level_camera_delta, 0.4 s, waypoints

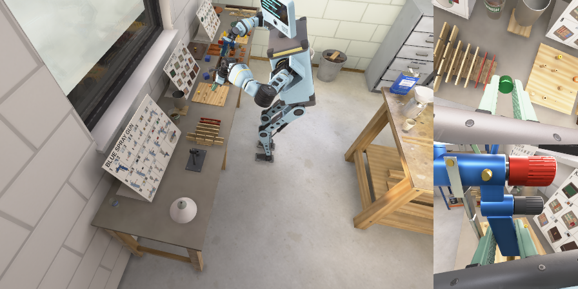R 59 1014 1667, -40 27 -87, -91 -23 35, 28. L -15 993 1223, -42 90 8, 10 -4 99, 21. Base. Camera 2079, 0 79 61, 100 -1 0

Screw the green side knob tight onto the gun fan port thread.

R500498500500500500472 L500499500500500499492 B496536495
